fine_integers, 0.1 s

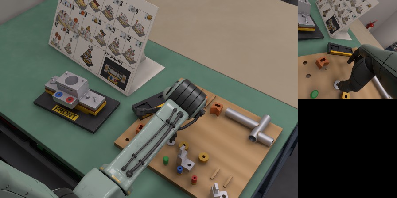R 624 -98 56, 1 0 -100, 95 32 1, 47, tips 19 11 148, 19 102 150, 8 52 89, -13 48 80. Base. Camera 15 -265 819, 64 25 -73, 35 -93 -1
62432,-9825,5609,18355,25453,60,4712,1929,1086,14846,1924,10192,14965,765,5223,8922,-1327,4838,7986,0,0,0

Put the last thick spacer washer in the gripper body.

62274,-9833,5598,18300,25500,55,4452,1929,1287,14496,1924,9792,14365,763,5225,8931,-1325,4837,7996,0,0,-2
